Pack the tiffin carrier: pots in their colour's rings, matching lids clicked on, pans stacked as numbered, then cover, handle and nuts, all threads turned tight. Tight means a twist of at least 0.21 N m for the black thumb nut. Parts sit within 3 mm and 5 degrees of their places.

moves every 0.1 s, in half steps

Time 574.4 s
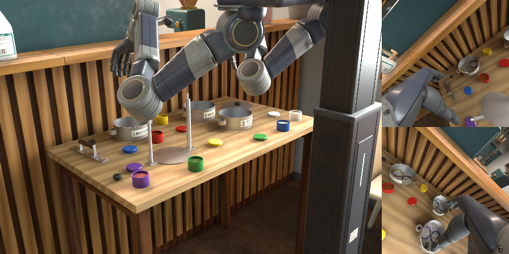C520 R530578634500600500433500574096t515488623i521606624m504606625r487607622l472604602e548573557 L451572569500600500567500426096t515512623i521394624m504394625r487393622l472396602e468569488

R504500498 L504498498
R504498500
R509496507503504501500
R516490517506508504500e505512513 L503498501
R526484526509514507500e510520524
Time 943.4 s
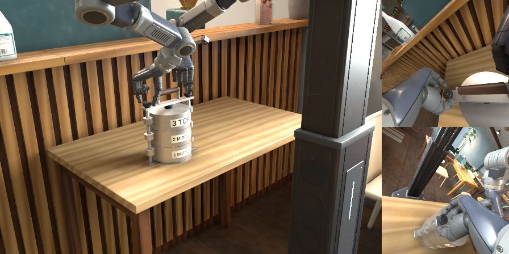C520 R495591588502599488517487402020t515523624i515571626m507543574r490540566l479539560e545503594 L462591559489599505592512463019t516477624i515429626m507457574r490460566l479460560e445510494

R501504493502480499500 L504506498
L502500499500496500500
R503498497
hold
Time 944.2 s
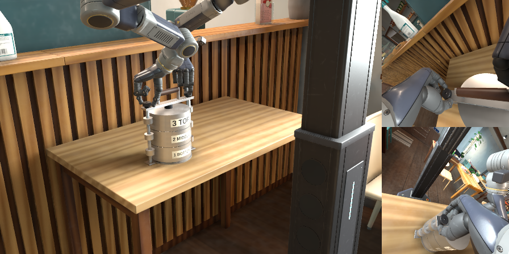C520 R495592587504599488526488404015t515526624i515568626m507543574r490540566l479539560e542505591 L462592559489599503595512471014t515475624i515434625m507457574r490460566l479460560e447513496

Rt500504500i500499500 Lt500496500i500504500
Rt500504500 Lt500501500i500501500
Rt500502499i500494498 Lt501495499i501506498m500499499r500500499l500500499
Rt500508498i501486497m500500498r500500498l500500498 Lt501490498i502510497m500500497r500500497l500500497
Rt501515495i502480494m500500497r500500497 Lt501487497i502513496
Rt501517495i503479494m500500497l501500497 Lm500500497r500500497l501500497
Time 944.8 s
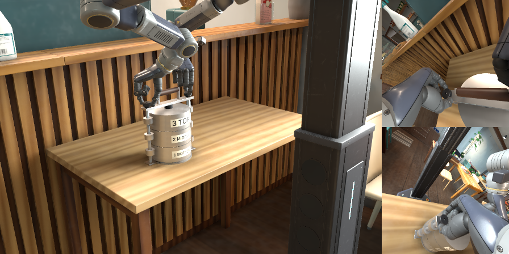C520 R495592587504599488525488404011t515528624i515566626m507543572r490540564l479539558e542505591 L462592559489599503595512471011t515472624i516435625m507457572r490460564l479460557e447513496

Rt501518495m500500497r500500497l501501497 Lt501487496i502513496m500500497r500500497l501499498
R502498499500502500500t501517495m500500497r500500497 L501500497500502500500i502514496m500500497l501499498
R502498499500518500500m500500497r500500497l501500498 L501498497500518500500t501487497m500500497r500500497l500500498
R504498498501538502500m500500497r500500497l500500498 L501498497501538502500t501487497m500500497l500500498
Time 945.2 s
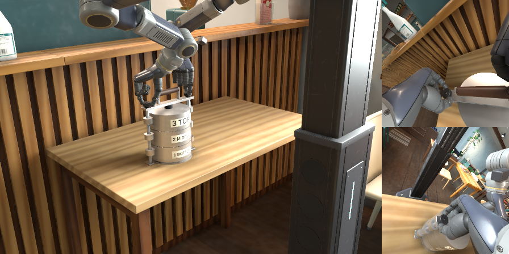C520 R495592587503599488520488403011t515529624i515566626m507544568r490540561l479540555e544505592 L462592559489599504593512466010t516472624i516436625m507457568r490460561l479460555e446512494

R504498498501562502500 L501498497501562502500t500486496i501515495m500500497r500499497l500500498e469458465
R504498498500580500500m500500497r500501497l500500498 L501498497500580500500t500485496m500500497l500499498
R504498498500590500500 L499500498500590500500t500484495i502516495m500500497r500499498l500499498
R502498499501596502500m500501498l500501498 L499500498500594500500t501483495i503517495m500499498e467450429
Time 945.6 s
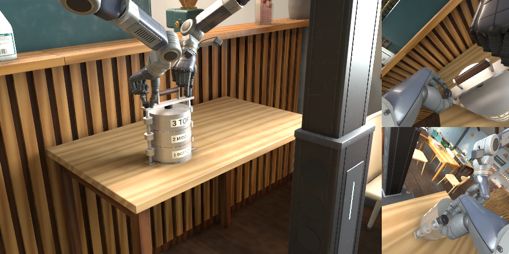C520 R496592587497599489466489407011t514529624i515566626m507544565r490541558l479540553e563500603 L463592559492599509561512421011t516472624i515436625m507456564r490459558l479459552e438501484

R502500499501598502500 L497498499502596499500i503516495r499499499
R502498499501598502500m500501498r499501499 L496498500502598499500t500482495m500499499
R502498499501598502500 L496500500500598500500r500499499
R500500500499598503500 L496500502500596500500
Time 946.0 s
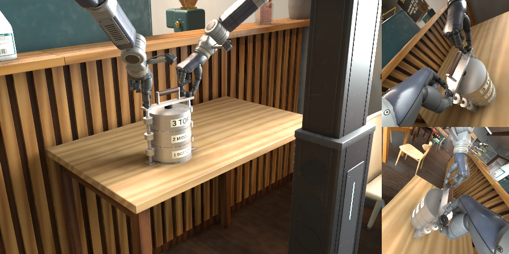C520 R496592586490599495412489454011t514529624i515565626m507545563r490541556l478541551e581494607 L463592558501599512492512401011t516473624i516437625m507455563r490458557l478459551e434491476

R500498500499598503500r500502499l500501499 L496500502500596500500e502504510
R500498500501598502500e458472498 L494500502502598499500
R498498501503596501500e464512495 L494500502499598498500
R498498501503596501500e494576491 L497500503499596498500
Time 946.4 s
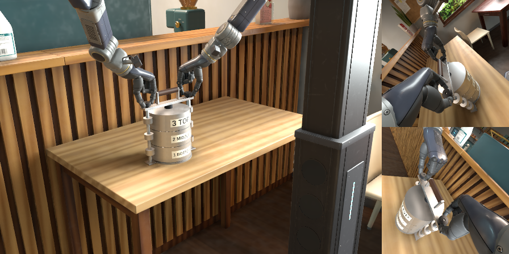C520 R495592586488599502404488525012t514528624i515564626m507545562r490543556l478542551e576490607 L462592558509599508428512432011t516472624i516436625m507455563r490458556l478459551e436494481

R501498502502596499500e500610483 L498500505500596500500
R503500501502596499500t504520494i503483494 L500500506500596500500e551550594
R503500501502594499500 L500500504500592500500
R503498501504590498500e438574460 L500502504500588500500
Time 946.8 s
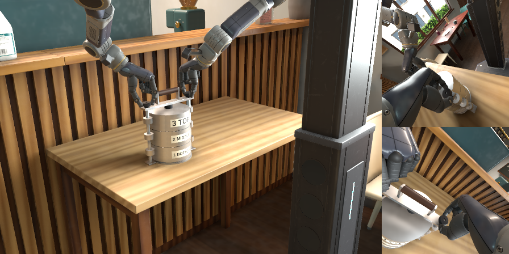C520 R495592586493599509445488583012t514528624i516564626m507545562r490543556l478542550e571512602 L462592558512599500401512496011t517471624i516435625m507455563r490458556l478459551e445502500

R503498501504574498500 L502500506500574500500
R503500501502554499500 L504500505500556500500t498485495i502518494r499499499
R504498500502532499500 L505500502500532500500
hold
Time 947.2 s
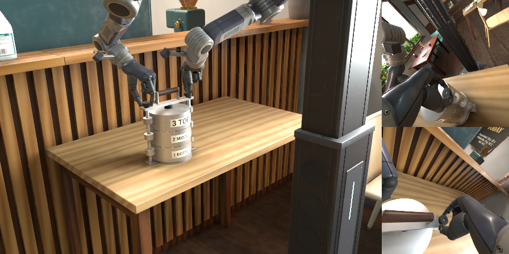C520 R495592587498599512484488598012t513528624i516564625m507545562r490543556l478542550e563521595 L462592558512599494408513538010t517470624i515435625m507455563r490457556l478459551e459508514

L505500502
hold
hold
L503498497500500500500
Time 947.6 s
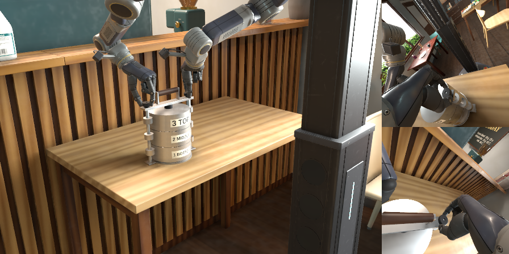C520 R495592587498599512485488598012t514528624i516564625m507545562r490543556l478542550e562521595 L462592558511599494409513539010t517470624i515434625m507455563r490457556l478459551e460509515

Rt505519494 Lt496486496i503519494
hold
hold
L503498497500500500500
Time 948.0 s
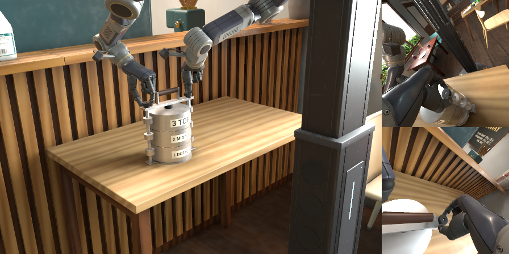C520 R495592587498599512485488598012t515528624i516564625m507545562r490543556l478542550e563521595 L461592558512599494409513539010t515471624i515435625m507455563r490457556l478459551e460509515

hold
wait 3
Rt502509498i501491498 Lt500493498i502510497
Rt500499500i500499500 Lt501500500i500501500
Rt500498500i500501500 Lt500502500i500499500
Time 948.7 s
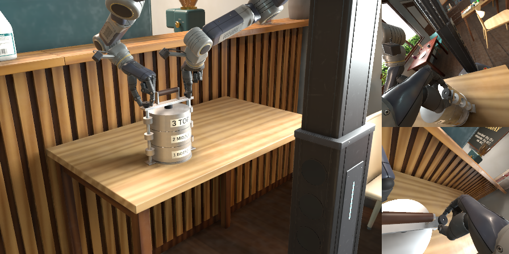C520 R496592587498599512485488598014t515526624i516565626m507545562r490543556l478542550e562521595 L461592558512599494409513539012t515472624i515433626m507455563r490457556l478459551e460509515

Rt500498500i500503500 Lt500503500i500498500
Rt500497500i500504500 Lt499504500i500497500
Rt500497500i500504500
Lm500500501r500500501
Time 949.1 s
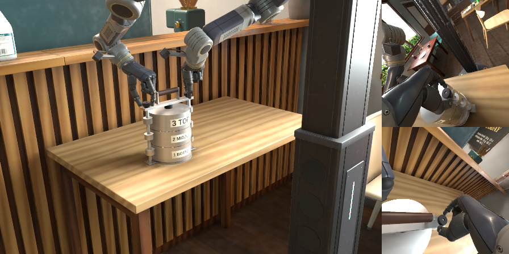C520 R496592587498599512484487598019t515523624i516570626m507545562r490543556l478542550e563521595 L461592558512599494409513539017t514475624i515430626m507455563r490457556l478459551e460509515

Rm500499504r500498504l500499503 Lt500501500m500501505r500501502l500501504
R501490497500490500500m500499506 L504488498503494501500m500501506r500502506l500501503
R501472497500474500500i499500500m499500506r500498507l501498506 L504472500503486501500t501501501m500500506r500501504l501502506
R502452499500454500500m499500506r500500504l501499503e538448536 L505452502503478501500m499500506l501501504
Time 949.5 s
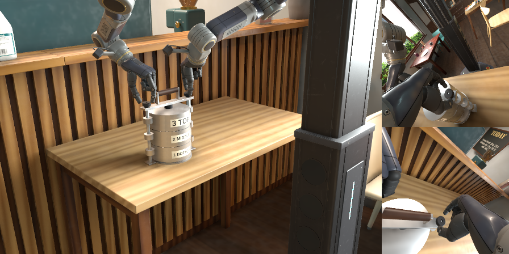C520 R495588587497599512471488595020t515523624i515571626m506544568r490541562l478540555e565519597 L462588559511599495406512532018t515476624i515430626m507456569r490459561l478460556e456505512

R502434499500434500500m499500506r500500504e558420548 L504434500502468499500t501501500m499500502r500502503l501501504
R504444498500422500500m500500502r500500502l500500502e572412544 L503442497502462499500m500500502r500502503
R506472498500420500500m500500502r500500502e573422531 L502470495500462500500m500500502r500501503
R506494498500428500500m500500502r500500502e560436519 L501492497500466500500l500500501
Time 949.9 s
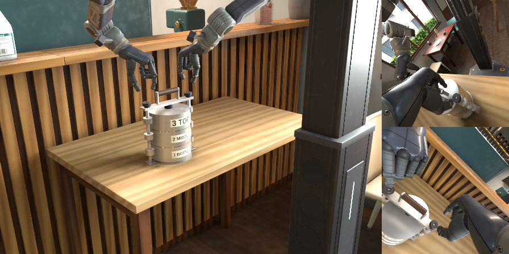C520 R496579587491599509424487564020t515523624i515571626m506543572r490541564l478540558e579502606 L462579559512599499401512506019t515477624i515429626m506457573r490461564l479461559e445494501

R502500499498444501500l500500502 L500500500500474500500m500500502r500499502
R500500500498466501500r500499501 L499500498500484500500
R500498500500486500500l501500501
L501498497502498499500
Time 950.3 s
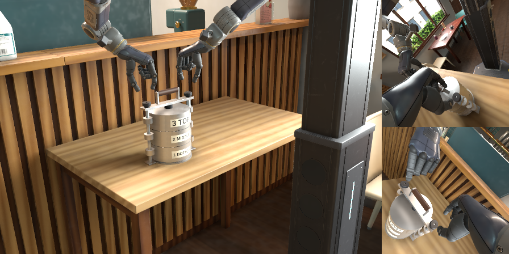C520 R496579587490599506412488546020t515523624i515571626m506543574r490540566l479540559e584494608 L462579559512599500401512495019t515477624i515429626m506457574r490460566l478461560e442493497

L503498497
hold
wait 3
L503500497
R501500497
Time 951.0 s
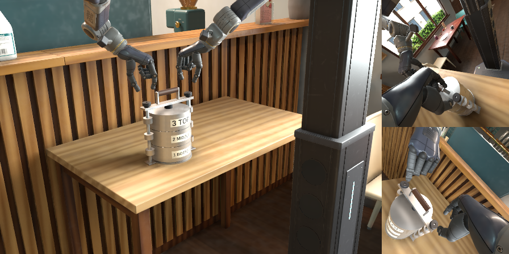C520 R496579587489599506412488546020t515523624i515571626m506543574r490540566l479540559e584494608 L462579559512599501401512495019t515477624i515429626m506457574r490460566l478461560e442493496

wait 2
Li500499500
Lt500504501i501494501m500500505
Lt500514502i502484502m499496521
Lt500526501i504475500m498475542
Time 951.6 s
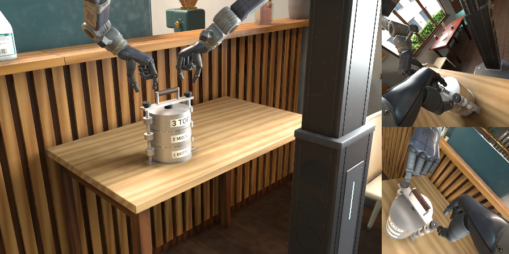C520 R496579587489599506412488546020t515523624i515571626m506543574r490540566l479540559e584495608 L462579559512599501401512495023t515479625i516425626m506457577r490460566l478461560e442493496

Lt500529498i506474498m499445544
Lt500521497i506482497m500448528
Li505491498m502462508
Lt500504499m502484500
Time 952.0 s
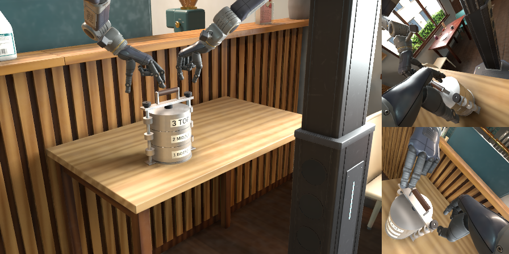C520 R496579587489599506412488546020t515523624i515571626m506543574r490540566l479540559e584495608 L462579559512599501401512495096t515511623i523396625m505401626r490460566l478461560e442493496

Li501498499m501493499
hold
Rt500497501i500505501m500500504
Rt499486502i500516501m499504521
